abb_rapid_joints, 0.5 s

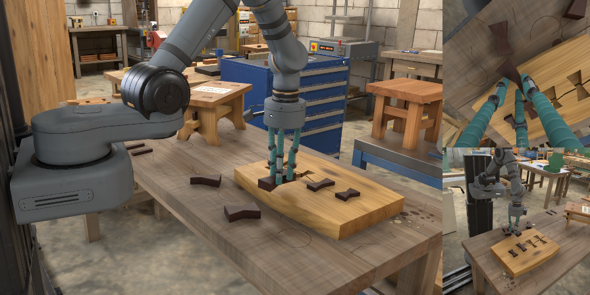R joints 2 -18 35 114 -10 37 -17, 545 86 96, -1 0 -100, -39 92 0, 33. Torso joints 799. Base. Camera 72 -774 534, 32 88 -35, 94 -34 0
MoveAbsJ [2.3,-18.1,35.0,113.7,-9.6,37.2,-16.7], vmax, fine, tool0;
g_MoveTo 32.8;
Set_torso [799.4];
Set_base [0.0,0.0,0.0];

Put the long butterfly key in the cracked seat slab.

MoveAbsJ [-9.0,-14.0,49.7,81.1,-15.5,57.4,-9.0], vmax, fine, tool0;
g_MoveTo 23.1;
Set_base [0.0,0.1,0.0];
